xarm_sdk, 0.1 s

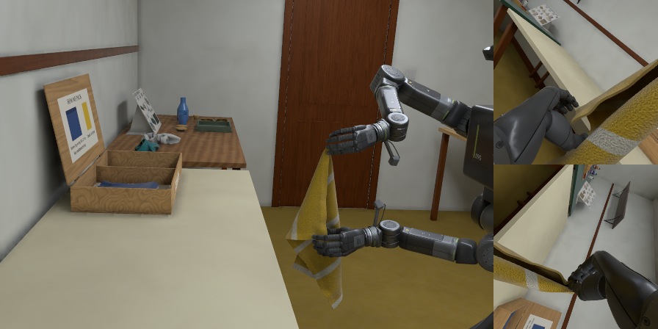R 566 -2 1140, 89 -33 -30, 35 94 2, 0, tips 17 43 124, 23 53 127, 5 49 126, -13 47 122, -28 49 109. L 580 6 865, 86 -49 -14, -50 -87 0, 56, tips 15 -11 124, 21 -82 125, 4 -82 125, -13 -83 122, -28 -85 109. Base. Camera 940 1459 1447, -8 -97 -24, -100 7 5
right.set_servo_cartesian([565.9, -1.6, 1140.5, 176.2, 72.2, 155.8])
right.set_gripper_position(0)
right.move_thumb(16.8, 42.7, 124.0)
right.move_index(22.6, 53.5, 126.6)
right.move_middle(4.9, 48.7, 126.2)
right.move_ring(-12.6, 47.2, 121.9)
right.move_little(-27.7, 48.8, 108.8)
left.set_servo_cartesian([579.8, 6.2, 864.7, -178.4, -82.1, -31.4])
left.set_gripper_position(494)
left.move_thumb(15.0, -11.5, 124.3)
left.move_index(20.9, -82.1, 125.1)
left.move_middle(4.0, -82.4, 125.0)
left.move_ring(-12.5, -83.0, 121.7)
left.move_little(-27.9, -84.9, 109.0)
base.move(0.0, 0.0, 0.0)

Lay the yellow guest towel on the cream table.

right.set_servo_cartesian([565.8, -1.8, 1140.6, 176.4, 72.3, 156.0])
right.set_gripper_position(5)
right.move_thumb(21.1, 82.0, 99.1)
right.move_index(18.4, 26.0, 113.3)
right.move_middle(4.9, 36.4, 118.8)
right.move_ring(-12.6, 48.0, 121.7)
right.move_little(-27.6, 48.6, 108.7)
left.set_servo_cartesian([579.9, 6.6, 876.6, -178.7, -82.4, -31.4])
left.set_gripper_position(492)
left.move_thumb(15.1, -11.1, 124.3)
left.move_index(20.9, -82.3, 125.1)
left.move_middle(4.0, -82.2, 125.0)
left.move_ring(-12.5, -82.8, 121.7)
